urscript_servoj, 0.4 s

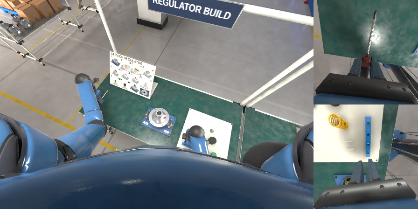R joints -5 -30 118 0 -88 -73, 247 -200 99, 0 1 -100, -98 21 0, 17. L joints 26 22 76 0 -103 133, 506 428 168, -6 -3 -100, -36 -93 5, 27. Torso joints 845. Base. Camera 92 2 942, 45 1 -89, 2 -100 0
servoj([-0.0832, -0.5208, 2.0624, 0.0068, -1.5424, -1.2752]) # right
rq_move(208) # right
servoj([0.4610, 0.3899, 1.3335, -0.0021, -1.7912, 2.3142]) # left
rq_move(183) # left
set_torso([0.845])
set_base([0.000, 0.000, 0.0000])

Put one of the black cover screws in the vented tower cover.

servoj([-0.0170, -0.5406, 1.9907, 0.0016, -1.4495, -1.2212]) # right
servoj([0.4713, 0.3936, 1.3206, -0.0062, -1.7793, 2.3035]) # left
rq_move(255) # left
set_base([0.000, 0.000, 0.0002])
